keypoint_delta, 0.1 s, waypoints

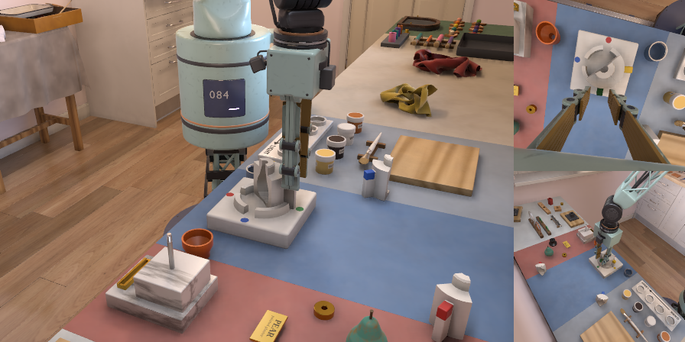R 72 439 847, 0 100 0, 34 0 94, 44. Base. Camera 558, 0 46 89, 100 0 0

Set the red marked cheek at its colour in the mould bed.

R506465490501499500500499500 B500500500
